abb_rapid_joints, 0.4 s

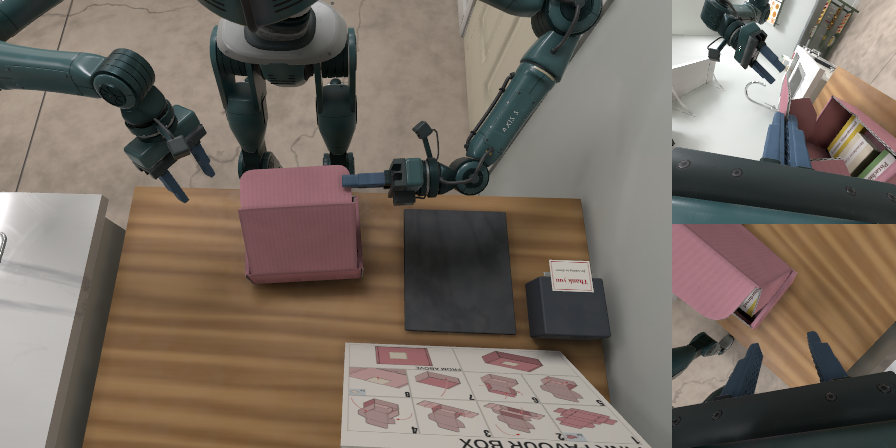R joints 93 41 -85 121 -100 81 23, 426 -86 232, 30 19 -94, 83 -54 15, 53. L joints 66 72 -95 103 5 55 -20, 403 176 204, 9 -100 0, -21 -2 -98, 2. Torso joints 470. Base. Camera 724 187 920, -32 -4 -95, -5 100 -3
T_ROB_R: MoveAbsJ [92.7,40.8,-84.7,121.4,-100.1,81.3,23.3], vmax, fine, tool0;
T_ROB_R: g_MoveTo 53.4;
T_ROB_L: MoveAbsJ [65.8,72.4,-95.3,102.9,4.9,55.4,-19.7], vmax, fine, tool0;
T_ROB_L: g_MoveTo 2.4;
Set_torso [470.3];
Set_base [0.0,0.0,0.0];

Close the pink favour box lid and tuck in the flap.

T_ROB_R: MoveAbsJ [96.6,21.8,-83.5,104.9,-91.1,85.9,1.2], vmax, fine, tool0;
T_ROB_R: g_MoveTo 61.6;
T_ROB_L: MoveAbsJ [60.0,70.5,-92.9,100.1,4.7,56.6,-58.4], vmax, fine, tool0;
T_ROB_L: g_MoveTo 4.4;
Set_torso [469.1];
Set_base [0.1,0.0,0.0];
